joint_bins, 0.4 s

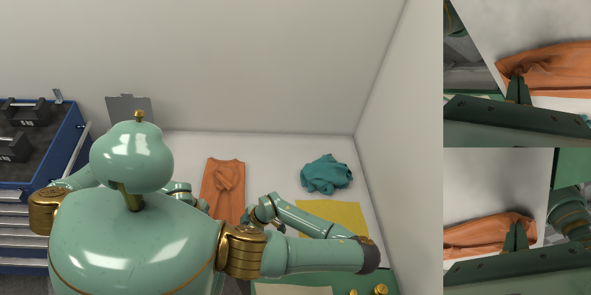R joints 52 70 -78 131 -124 69 -62, 298 -202 46, -8 41 -91, -99 -17 1, 2. L joints 66 14 -95 115 -148 80 -18, 281 -85 47, -5 -41 -91, 99 -15 1, 2. Torso joints 326. Base. Camera -282 -278 1131, 66 16 -74, 23 -97 -1

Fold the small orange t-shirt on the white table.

128 128 128 128 128 128 128 0 121 129 122 129 118 125 133 37 128 128 128 128
